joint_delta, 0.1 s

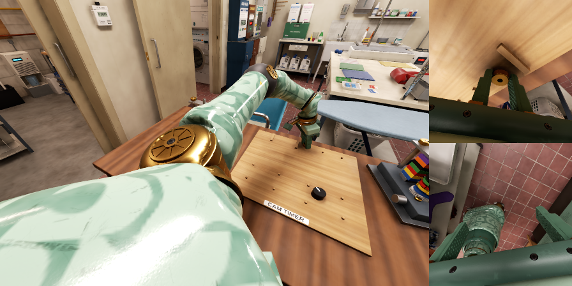R joints 115 60 -95 114 -118 116 -165, 444 -281 175, 0 0 -100, 0 -100 0, 110. L joints -63 123 32 53 -58 56 135, 568 594 28, 30 -4 -95, 11 99 0, 27. Torso joints 288. Base. Head 83 38. Camera 96 86 476, 9 78 -62, 99 -12 0

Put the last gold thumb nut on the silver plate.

L502504490497513498494494 B500500500 E500500
